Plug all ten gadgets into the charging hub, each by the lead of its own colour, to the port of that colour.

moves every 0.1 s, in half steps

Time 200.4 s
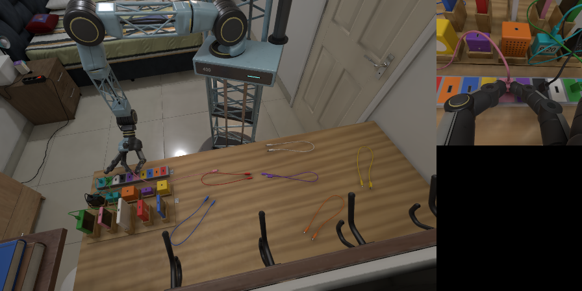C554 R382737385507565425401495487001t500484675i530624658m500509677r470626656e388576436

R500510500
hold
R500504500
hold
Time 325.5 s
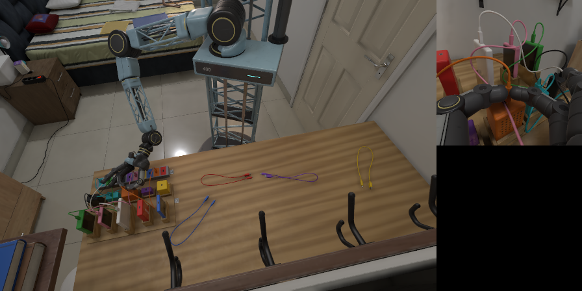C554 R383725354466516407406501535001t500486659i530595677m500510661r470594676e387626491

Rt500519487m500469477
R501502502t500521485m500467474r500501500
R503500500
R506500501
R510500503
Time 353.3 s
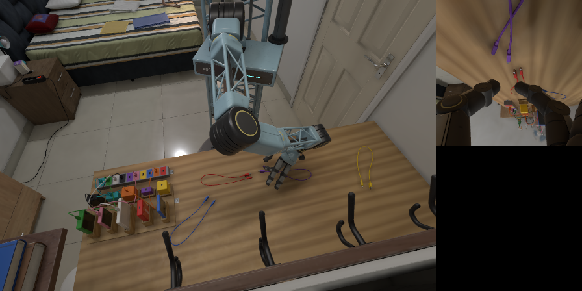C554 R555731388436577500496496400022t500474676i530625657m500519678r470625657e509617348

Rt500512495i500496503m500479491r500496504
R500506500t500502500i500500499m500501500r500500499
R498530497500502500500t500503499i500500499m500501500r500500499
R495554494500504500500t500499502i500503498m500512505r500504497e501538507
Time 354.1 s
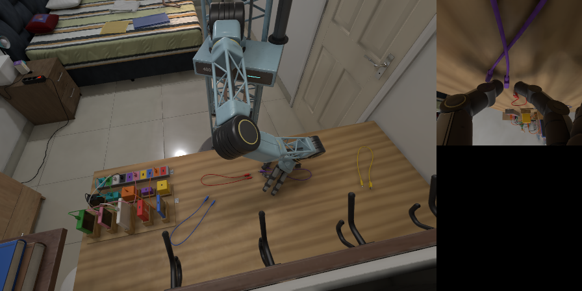C554 R554747386435576501494497400017t500478676i530625657m500519678r470624657e511628350

R500514500499500498500
hold
hold
Rt500501501m500498500
Rt500504501m500495500
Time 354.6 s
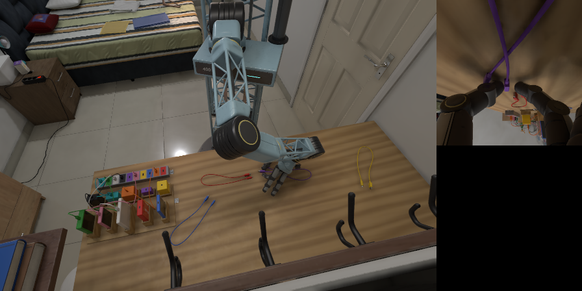C554 R554748387435576501494497400016t500479676i530625657m500518678r470625657e511629350

Rm500495500
Rt500505500m500495500
Rt500506500m500495500
Rt500506500m500495500
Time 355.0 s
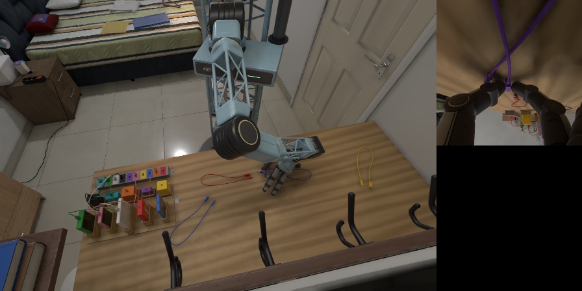C554 R555748387435576502494497400007t500482677i530625657m500513678r470625657e511629350

Rt500506500m500494500
Rt500508496i500499501m500488495r500498501
Rt500520490i500496504m500471484r500493506
Rt500531482i500493506m500457470r500493506
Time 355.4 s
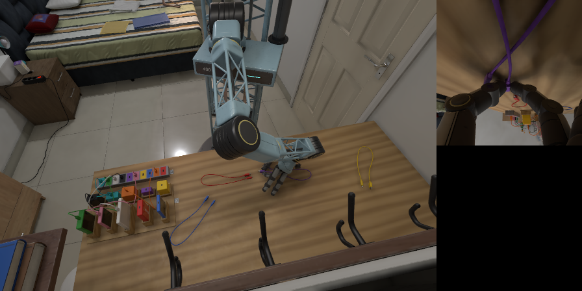C554 R555748387435576502494497400003t500484676i530623659m500510678r470621660e511629350

Rt500533481i500492507m500455468r500492506
Ri500492506m500455468r500492506
Ri500492506r500492506
Ri500492506r500492505
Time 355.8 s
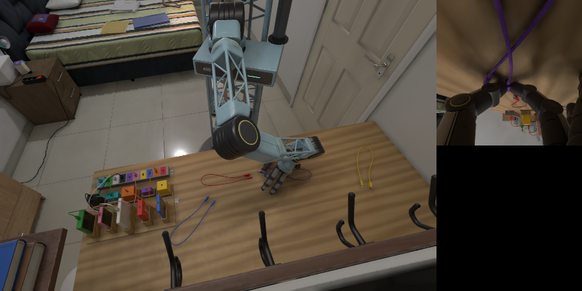C554 R555748387435576501494497400001t500485675i530614666m500510678r470612667e511629350

Ri500492505r500492505
Ri500508493r500510492
Ri500514488r500516488
Ri500517486
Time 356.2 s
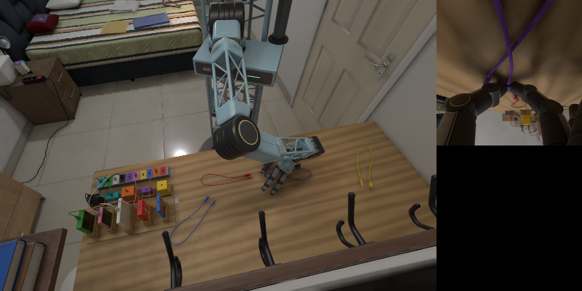C554 R555748386436576501494496400001t500485675i530622659m500510678r470619661e511628350

Rr500509493
Ri500503497r500505496
Ri500498502
Ri500498502
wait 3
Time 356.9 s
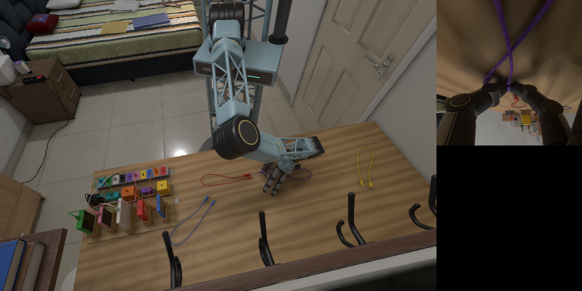C554 R555748386436576501494496400001t500485675i530625656m500510678r470626655e511629350

R497480502500502500500
R489460506500504500500
R467448516498512501500
R441444528496522501500e425468495
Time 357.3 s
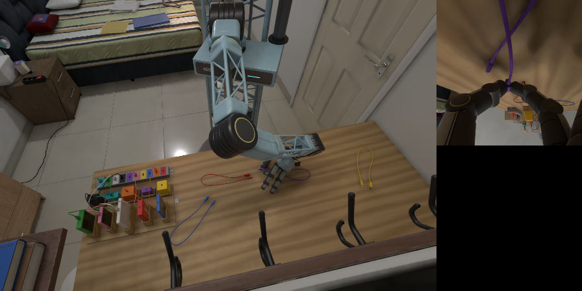C554 R551741388435576503490496401001t500485675i530625656m500510678r470626655e507624349

R417448539496528501500e396470500
R399456546494532499500e385472508
R392462550494532499500e375470515
R391464549493530498500e367468524
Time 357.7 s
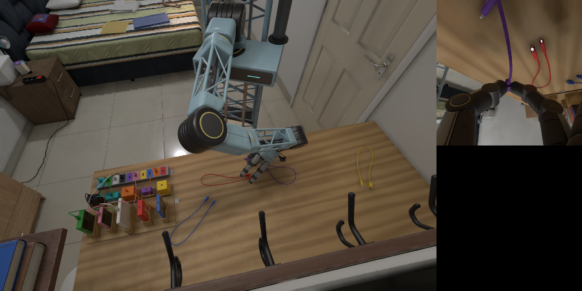C554 R531731398439578514468491406001t500485675i530625656m500510678r470626655e482617350

R390468547493530498500e366464533
R392472543495530496500e366460543
R397472537495528496500e368456552
R400474531495526496500e372456561
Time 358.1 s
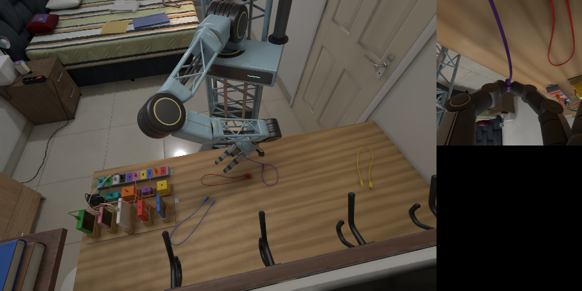C554 R508724407445581522448488416001t500485675i530625656m500510678r470626655e452608359

R426482525498520497500
R464490513500510500500
hold
hold
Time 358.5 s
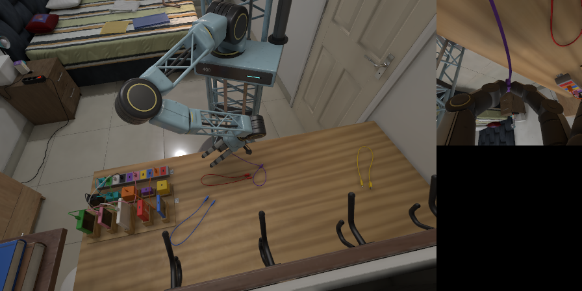C554 R498722410449582526440488421001t500485675i530625656m500510678r470626655e439603366

hold
hold
hold
R502502499
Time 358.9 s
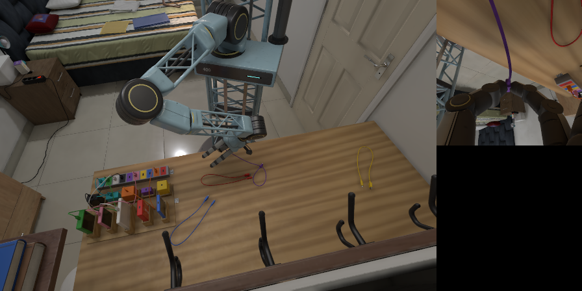C554 R498722410448582526440488421001t500485675i530625656m500510678r470626655e440603365

hold
hold
hold
R460492511499512498500
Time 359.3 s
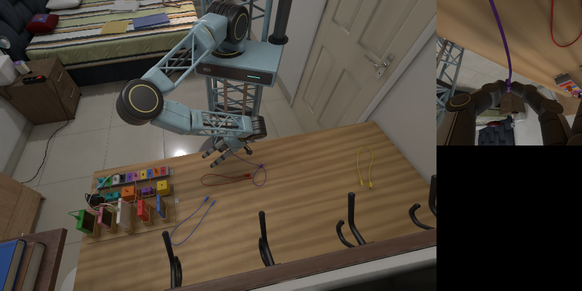C554 R498722410449582527440488421001t500485675i530625656m500510678r470626655e440603365

R419482520498524497500e398450571
R403478525496530495500e381442597
R408480521496530495500e387438605
R412480517496530495500e400438613
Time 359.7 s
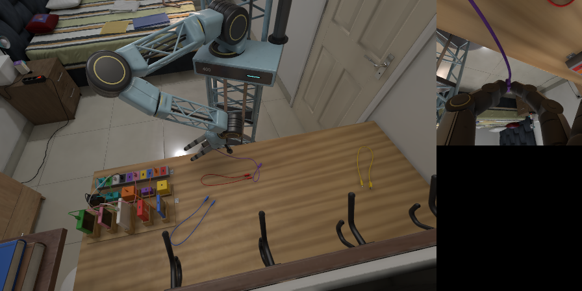C554 R478718415458584535423488437001t500485675i530625656m500510678r470626655e417592384

R412482517495532496500e413438616
R415482518492532496500e421434620
R420482514491532495500e436432620
R423484512488530494500e460408602
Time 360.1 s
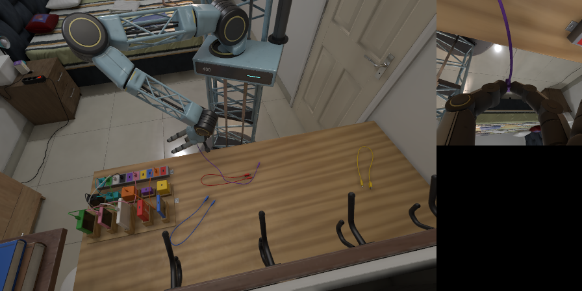C554 R461714418471588539410489458001t500485675i530625656m500510678r470626655e399577409

R422484510485530494500e483390586
R422482507481528492500e500378578
R421484506475522491500e507382581
R418484505471518489500e513390586
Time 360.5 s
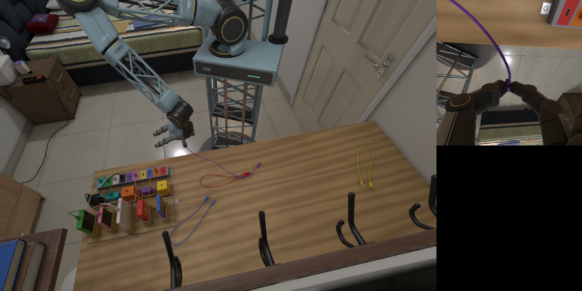C554 R444711419483594529403490478001t500485675i530625656m500510678r470626656e398553427

R414484503466516489500e520394591
R405484498457512487500e523402598
R404484493455508487500e519422599
R407486491456506489500e508452602
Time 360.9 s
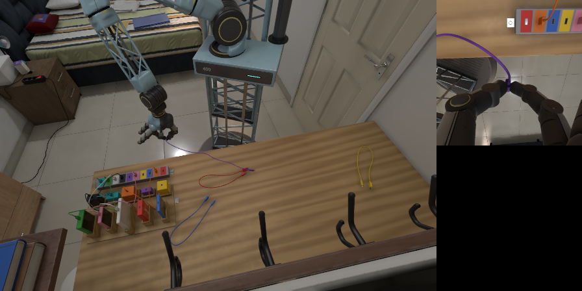C554 R424708417494600501401495488001t500485675i530625656m500510678r470626656e402532447

R413490486458504492500e494482610
R424494483462502494500e484506616
R431496480465502494500
R430498475466502496500
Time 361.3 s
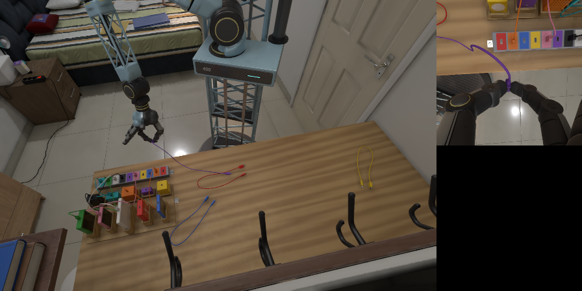C554 R408707413500597475400498491001t500485675i530625656m500510678r470626656e400531469

R420498466464502495500
R412500455461502495500
R404506445458500495500
R403512436456500496500
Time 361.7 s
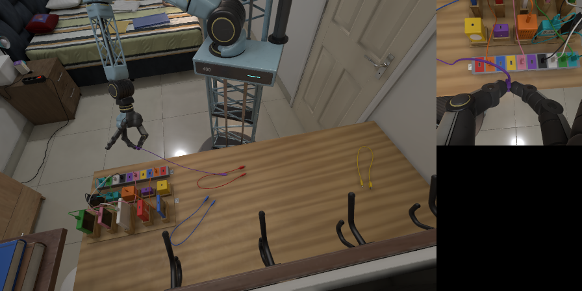C554 R389707402504586449400500492001t500485675i530625656m500510678r470626656e395544492

R414522428460502498500
R430530423463502498500e472632555
R446542423466502499500e473632531
R459554431472502499500
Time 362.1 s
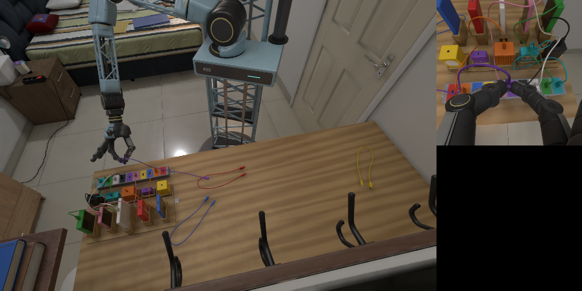C554 R375714386506571430400501492001t500485675i530625656m500510678r470626656e389568502

R476556450479502499500
R492548473
R500534490496502501500
R502516496
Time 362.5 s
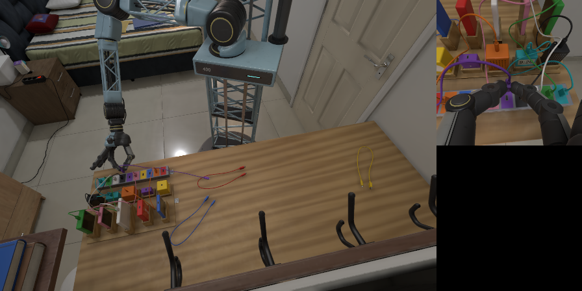C554 R373723381507566425400501492001t500485675i530625656m500510678r470626656e386586504

hold
hold
hold
hold
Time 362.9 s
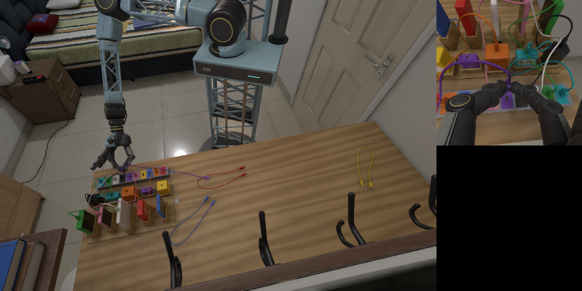C554 R373723381506566425400501492001t500485675i530625656m500510678r470626656e386587505

R501524502498498504500
R501546504498496507500
R501556507498494507500
R501552507498494507500
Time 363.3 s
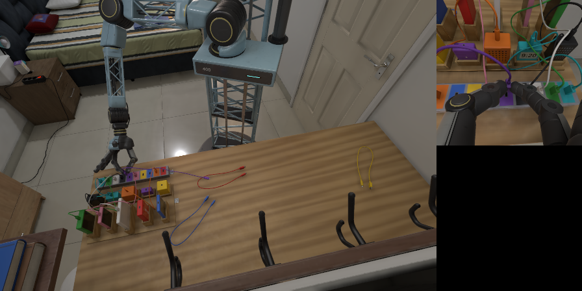C554 R374732382506565424401496489001t500485675i530625656m500510678r470626656e387596507

R502540503
R500524503500500503500
R498514501
R500510500
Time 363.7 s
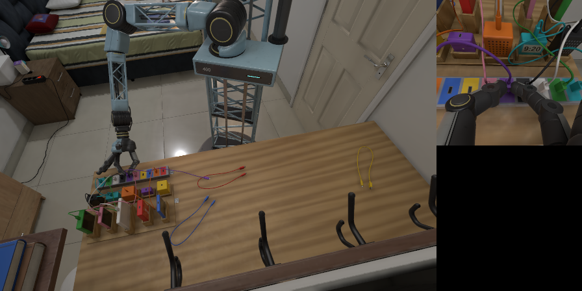C554 R373737383506564424401495488001t500485675i530625656m500510678r470626656e387603508

R502510499
R500510500
R500508500
hold
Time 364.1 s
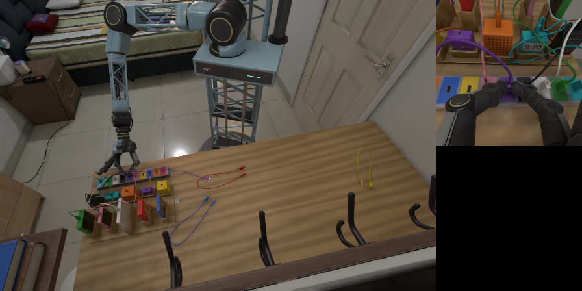C554 R374738383506564424401495488001t500485675i530625656m500510677r470626656e387605508

hold
hold
R500510497
R500518497
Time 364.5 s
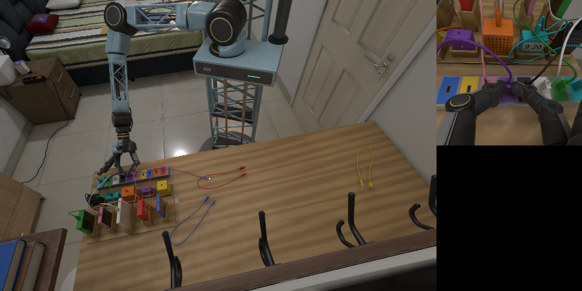C554 R374739383505564424401495488001t500486675i530625656m500510677r470626656e387605508

R502522496
R501520494
R501520494
hold
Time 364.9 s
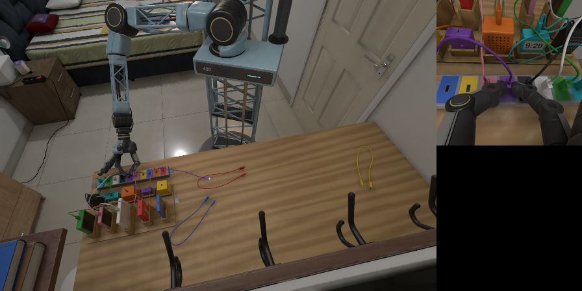C554 R374740382506564423401494488001t500486675i530625656m500510677r470626656e387606507

hold
R500510497t500516492m500474487
R500504497t500499500m500499500
R502502499m500499500
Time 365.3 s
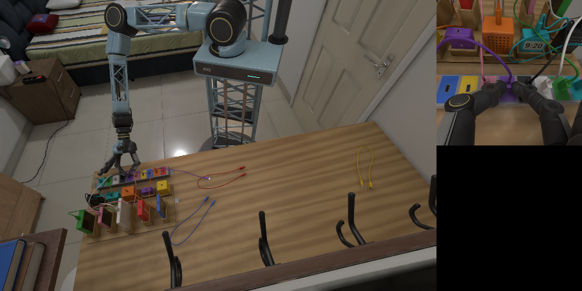C554 R374740383505564424401494488004t500484675i530625656m500511678r470626656e387606508

R501500502m500501500
R501494507t500499500
R501486514
R498472524
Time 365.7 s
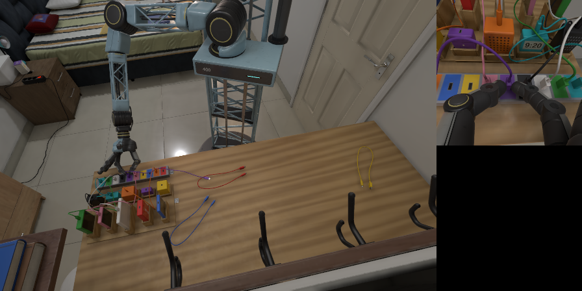C554 R374738385505565424401495488007t500483675i530625656m500513678r470626656e387604509

R499460528m500498499
R500452523m500501500
R499448516m500502500r500499501
R500446513t500500501i500499500
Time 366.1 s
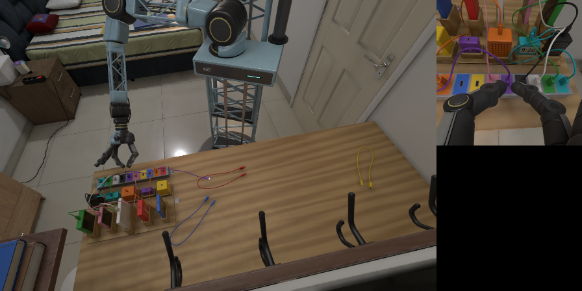C554 R373727389505565424401494489007t500483675i530625656m500513678r470626656e389594513

R500450510m500502500
R502470506t500499501
R500490503
R500500500i500503497
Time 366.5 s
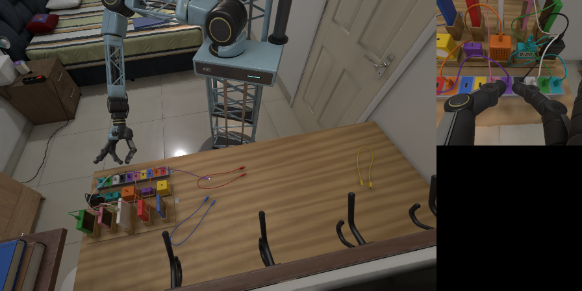C554 R373722391505565424401494488009t500483676i530620662m500515678r470625656e390587515

Ri500503497
R500500497t500498500i500503497m500502500
R495496484503500500500t500495500i500503497m500505500
R490490465508500501500i500503497
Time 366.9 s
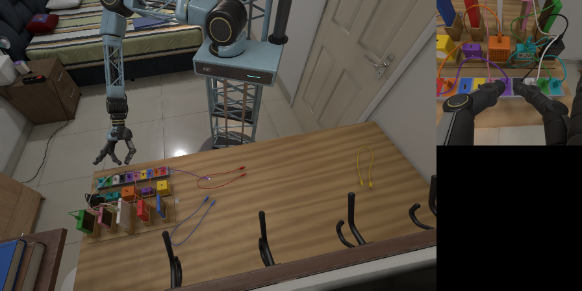C554 R372721389505566425401495488014t500480676i530617663m500518678r470625656e389587513

R483486442514500502500i500503497
R477486427520500503500
R475486418520500503500i500505496
R475484413517502502500i500506495e489446365
